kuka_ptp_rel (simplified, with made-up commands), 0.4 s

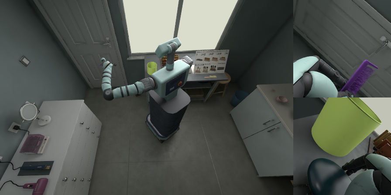R joints 17 34 -53 119 33 -120 138, 361 -164 790, 6 8 -99, 81 -59 0, 81, tips 13 -10 104, 18 88 105, 3 88 105. L joints 36 89 -19 111 60 -49 63, 564 390 1185, 57 0 -82, -82 1 -57, 0, tips 13 -31 104, 18 -41 105, 3 -42 105. Torso joints 289. Base. Camera -517 595 1996, 48 -31 -82, -58 -81 -4

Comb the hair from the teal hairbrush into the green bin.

R: GRIP(74.7)
R: SET_thumb({thumb_x 0.0, thumb_y 4.8, thumb_z 0.9})
R: SET_index({index_x -0.1, index_y -5.7, index_z 0.8})
R: SET_middle({middle_x 0.0, middle_y -6.2, middle_z 0.0})
